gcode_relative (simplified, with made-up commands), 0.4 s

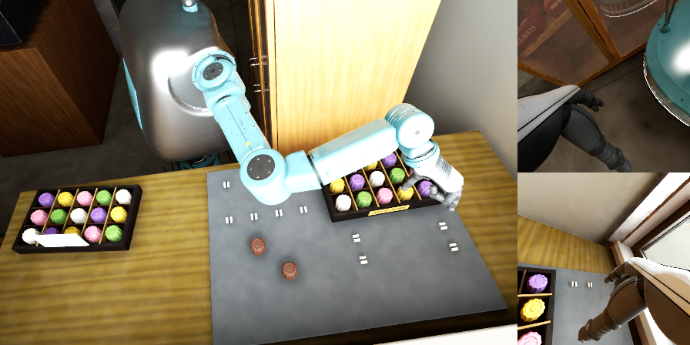R 410 -682 982, 0 3 -100, 55 -84 -3, 61, tips 15 -5 125, 15 98 125, 6 43 74. L 39 350 362, -34 0 -94, -94 0 34, 96, tips 15 12 123, 21 -106 124, 4 -106 125. Base. Camera -64 -896 1642, 20 55 -81, 91 -42 -6

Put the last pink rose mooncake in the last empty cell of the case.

T1 G91 G1 X-42.9 Y-43.6 Z-0.4 A0.0 B0.0 C0.0 S60.6
